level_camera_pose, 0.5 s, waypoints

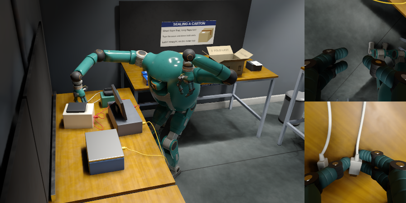R -463 1034 1759, 6 100 3, 86 -4 -50, 11, tips 0 -15 144, 12 12 146, -12 14 146. L 225 772 1513, 0 100 -1, -76 1 65, 22, tips 0 20 145, 12 -19 147, -12 -19 147. Base. Camera 1050, 2 48 87, 100 -4 0
R384758690506600503586496450011t500500500i500500500m500500500 L556693628500600499424501565022t500500500i500500500m500500500 B500500500

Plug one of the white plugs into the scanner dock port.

R384751690502600501585498447000t500510496i500492497m500491497 L556693628500600499424501565023
